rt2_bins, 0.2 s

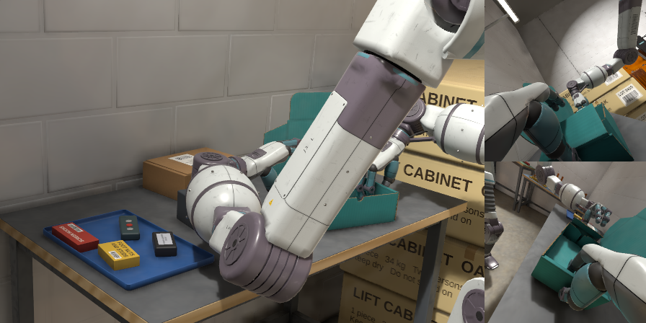R 631 -86 34, -1 4 -100, -21 98 4, 3, tips 21 46 152, 30 70 153, 5 70 153. L 581 170 112, 30 -73 -61, -24 57 -79, 114, tips 22 8 153, 30 -126 154, 6 -126 155. Base. Camera -784 747 571, 92 -29 -27, -29 -96 6

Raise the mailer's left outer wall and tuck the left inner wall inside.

0 128 128 128 128 128 128 255 128 128 128 128 128 128 128 128 128 130 145 134 142 134 149 14 128 128 128 128 129 128 128 129 128 128 128 128
